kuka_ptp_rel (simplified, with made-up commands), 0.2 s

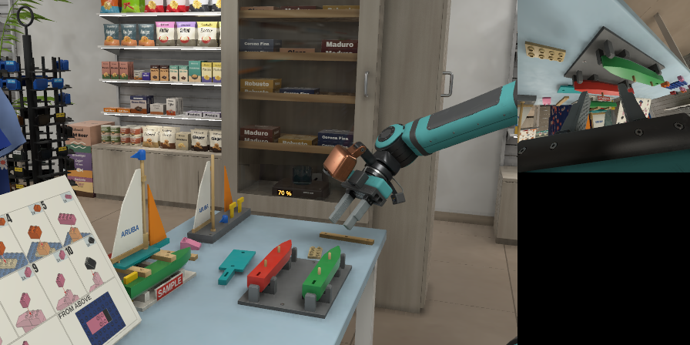R joints 37 -17 132 50 64 -100, 486 -125 872, 53 46 -71, -65 76 1, 44. Base. Camera 432 1148 1258, 19 -96 -21, -98 -19 1

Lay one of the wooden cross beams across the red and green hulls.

PTP_REL {A1 3.31, A2 -1.47, A3 1.91, A4 2.30, A5 -6.46, A6 4.26}
